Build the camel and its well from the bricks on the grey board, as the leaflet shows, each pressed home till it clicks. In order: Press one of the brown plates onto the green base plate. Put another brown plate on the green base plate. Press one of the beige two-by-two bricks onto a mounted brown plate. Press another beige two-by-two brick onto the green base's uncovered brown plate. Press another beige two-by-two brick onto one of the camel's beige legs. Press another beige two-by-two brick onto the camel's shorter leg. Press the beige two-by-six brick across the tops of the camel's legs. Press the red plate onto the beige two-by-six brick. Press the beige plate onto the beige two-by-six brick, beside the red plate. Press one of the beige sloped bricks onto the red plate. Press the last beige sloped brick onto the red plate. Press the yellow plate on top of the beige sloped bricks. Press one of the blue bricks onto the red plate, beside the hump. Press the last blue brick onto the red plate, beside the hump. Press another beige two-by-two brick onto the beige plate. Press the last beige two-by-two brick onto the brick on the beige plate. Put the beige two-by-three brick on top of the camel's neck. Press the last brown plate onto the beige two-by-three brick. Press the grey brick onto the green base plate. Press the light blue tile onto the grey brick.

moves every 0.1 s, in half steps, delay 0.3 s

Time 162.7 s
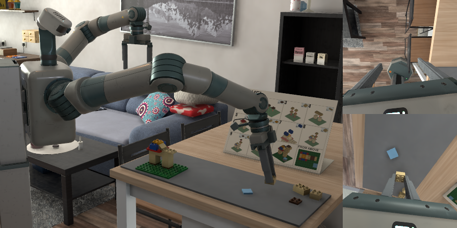C515 R584649603524596488546499589031e497553577 L460587791500600500586500449128e390544833

R373470572500506502500e472456495
R371472570500506502500
R373472570500506502500
R373472570500506502500
R373472572500508502500
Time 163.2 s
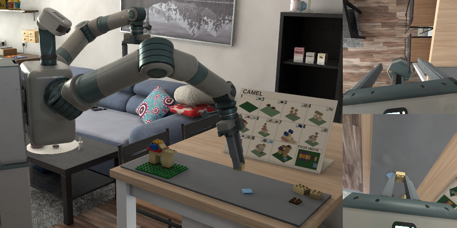C515 R562643616523596487550500587031e489541573 L461587791500600500586500449128e391544833

R373472572
R373472572502508502500
R373472572e492454542
R373474570500508502500e504474536
R377478569500506502500e516494535
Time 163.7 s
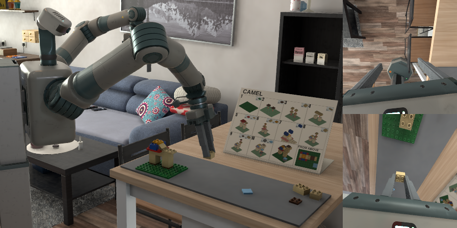C515 R534637633523596486554500584031e484531576 L461587791500600500586500449128e391544833

R383486565500508502500e526504537
R404502554e532514537
R426516541502506502500e539524534
R455524524e535528524
R477522511
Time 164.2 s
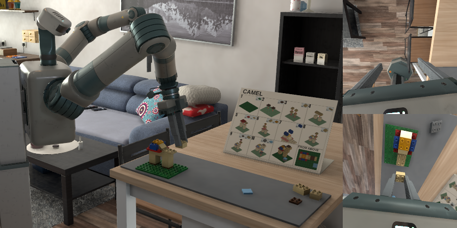C515 R509633647522596484558500581031e484525583 L460587791500600500586500449128e391544833

R492514504
hold
hold
hold
R498502498
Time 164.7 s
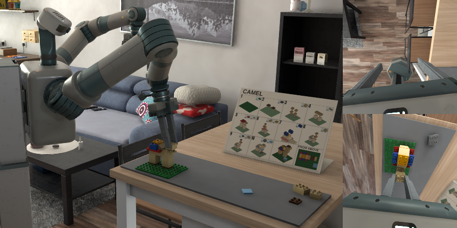C515 R502637651521597485560500580031e489529588 L461587791500600500586500449128e391544833

R498504498
R498506498
R498508498
R498512500
R498516498
R498518496
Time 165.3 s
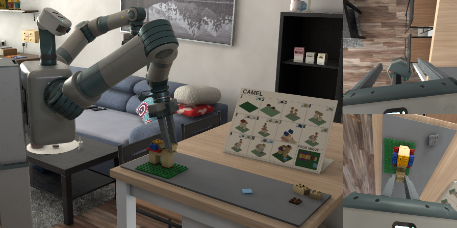C515 R502637651521597485560500580031e490529588 L460587791500600500586500449128e391544833

R498524494
R498520494
R498518494
R498510496500502502500
R498502498
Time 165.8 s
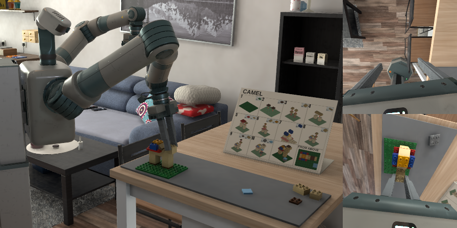C515 R502639651522596485560499580031e491530588 L460587791500600500586500449128e391544833

R498500500
hold
hold
hold
hold
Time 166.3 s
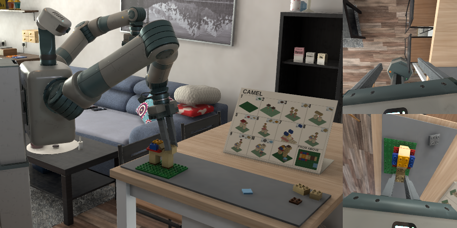C515 R502639651521596484560500580031e491530589 L461587791500600500586500449128e391544833

R498500498500500502516
hold
hold
hold
R498486500500500498500
R498466500
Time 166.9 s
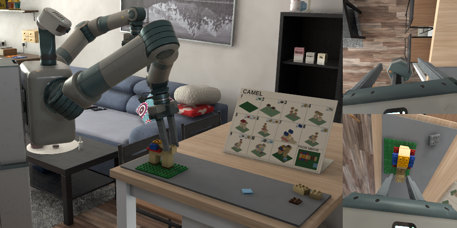C515 R502639651520597484560500580047e491530589 L460587791500600500586500449128e391544833

R512448493498500496500
R537440480
R568456465
R594484452498502498500
R611512443496502496500e508546458
